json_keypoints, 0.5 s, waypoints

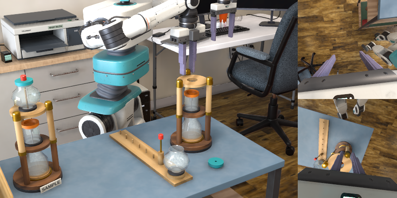R 438 -212 274, 0 0 -100, 49 87 0, 32. L 401 381 258, 0 1 -100, -54 -84 0, 100. Base. Camera 950 -1609 779, -40 83 -39, 90 43 -2
{"right": {"points": [438.1, -212.7, 394.4, 425.0, -235.0, 274.4, 450.5, -189.4, 274.5]}, "left": {"points": [401.0, 379.8, 378.1, 368.1, 330.4, 257.9, 433.0, 430.7, 258.3]}, "base": [0.0, 0.0, 0.000]}

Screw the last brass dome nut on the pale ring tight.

{"right": {"points": [437.7, -212.2, 394.1, 449.3, -235.4, 274.1, 426.2, -188.5, 274.2]}, "left": {"points": [400.9, 379.9, 378.3, 368.1, 330.4, 258.1, 433.0, 430.8, 258.5]}}
